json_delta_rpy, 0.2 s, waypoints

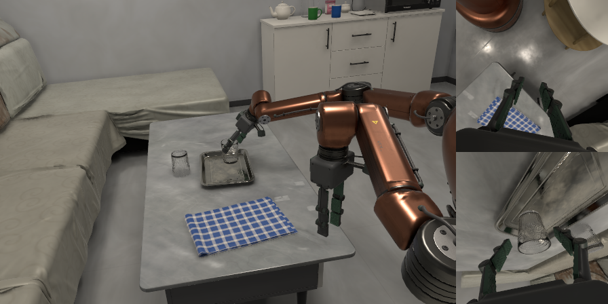R 721 -872 85, 42 -39 -82, 68 73 0, 105. L 612 -77 215, 0 0 -100, 82 57 0, 42. Camera 939 637 786, -11 -89 -43, -98 16 -7

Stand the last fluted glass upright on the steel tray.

{"right": {"position": {"x": -0.5, "y": 27.9, "z": 51.3}, "rotation": {"roll": -2.2, "pitch": -3.1, "yaw": 1.6}}, "left": {"position": {"x": -0.1, "y": 0.1, "z": 0.1}, "rotation": {"roll": 0.0, "pitch": -0.1, "yaw": 0.0}}}
